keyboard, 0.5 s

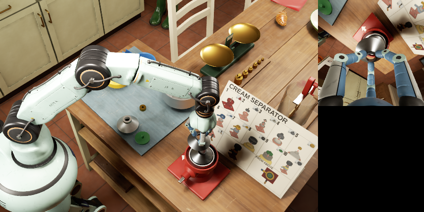R 146 1053 690, 0 100 1, 86 1 -50, 26, tips 0 -21 146, 18 11 146, -18 11 145. Base. Camera 1303, 0 78 62, 100 0 0

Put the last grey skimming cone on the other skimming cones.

> d13 f27 s12 x15 thumb 0 -2 1 index 3 2 2 middle -3 2 1
